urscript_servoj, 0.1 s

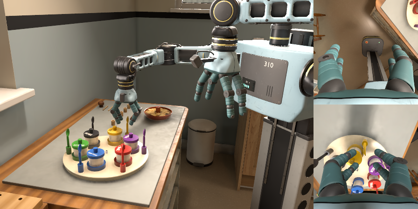R joints 80 65 -81 100 -95 90 74, 480 -323 129, 0 0 -100, -78 63 0, 39, tips 18 -28 131, 19 27 131, -19 26 131, -19 -26 131. L joints 143 37 -119 106 -50 87 -34, 411 139 335, 0 0 -100, 0 -100 0, 112, tips 19 66 131, 19 -66 131, -19 -66 131, -19 66 131. Torso joints 667. Base. Camera 864 659 561, -44 -83 -33, -89 46 2
servoj([1.3875, 1.1282, -1.4183, 1.7368, -1.6504, 1.5685, 1.2865]) # right
rq_move(166) # right
set_thumb([0.018, -0.028, 0.131]) # right
set_index([0.019, 0.027, 0.131]) # right
set_middle([-0.019, 0.026, 0.131]) # right
set_ring([-0.019, -0.026, 0.131]) # right
servoj([2.4940, 0.6483, -2.0806, 1.8425, -0.8681, 1.5221, -0.5856]) # left
rq_move(0) # left
set_thumb([0.019, 0.066, 0.131]) # left
set_index([0.019, -0.066, 0.131]) # left
set_middle([-0.019, -0.066, 0.131]) # left
set_ring([-0.019, 0.066, 0.131]) # left
set_torso([0.667])
set_base([0.000, 0.000, 0.0000])

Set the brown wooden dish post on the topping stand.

servoj([1.4593, 1.1481, -1.4190, 1.7589, -1.6057, 1.6273, 1.2318]) # right
rq_move(163) # right
set_thumb([0.018, -0.029, 0.131]) # right
set_index([0.019, 0.028, 0.131]) # right
set_middle([-0.019, 0.027, 0.131]) # right
set_ring([-0.019, -0.027, 0.131]) # right
